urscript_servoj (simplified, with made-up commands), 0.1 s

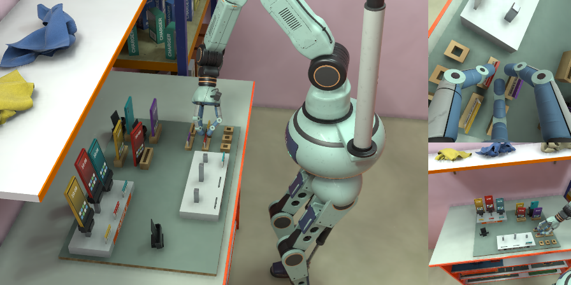R joints 22 29 127 62 47 -64, 384 6 72, 14 61 -78, 97 -23 0, 17, tips 0 -16 146, 14 8 147, -14 8 146. Torso joints 306. Base. Camera 514 1472 1231, -9 -77 -63, -99 11 0
servoj([0.3847, 0.5083, 2.2085, 1.0858, 0.8188, -1.1161])
rq_move(225)
set_thumb([0.000, -0.016, 0.146])
set_index([0.014, 0.008, 0.147])
set_middle([-0.014, 0.008, 0.146])
set_torso([0.306])
set_base([0.000, 0.000, 0.0000])

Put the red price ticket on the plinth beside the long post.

servoj([0.3847, 0.5505, 2.2056, 1.1200, 0.8005, -1.1652])
set_thumb([0.000, -0.017, 0.147])
set_middle([-0.015, 0.008, 0.146])
